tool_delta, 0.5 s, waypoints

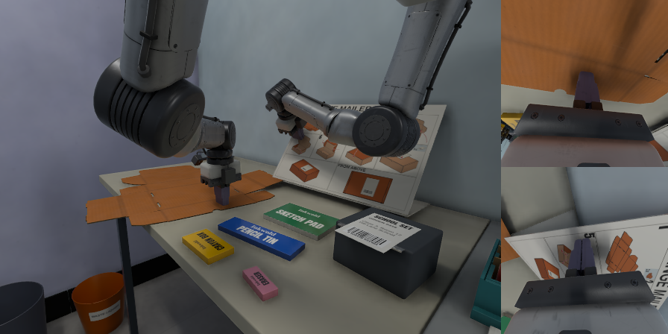R 163 94 881, 41 73 55, 58 -67 46, 0. L -74 245 653, 3 100 3, 79 -4 61, 0. Base. Camera 260, 0 23 97, 100 -1 0

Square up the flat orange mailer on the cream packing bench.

R492499511501500500505 L491474514504499500505 B500500500
